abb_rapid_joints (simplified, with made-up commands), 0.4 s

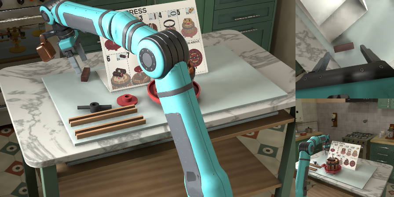R joints -7 23 75 -14 98 -43, 827 37 69, -23 -27 -93, -77 64 0, 94. Camera -651 798 914, 69 -50 -52, -58 -81 1
MoveAbsJ [-6.8,22.6,75.0,-14.3,97.6,-43.3], v10, fine, tool0;
g_MoveTo 93.9;

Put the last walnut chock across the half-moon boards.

MoveAbsJ [-6.6,22.8,75.1,-14.4,97.2,-43.4], v20, fine, tool0;
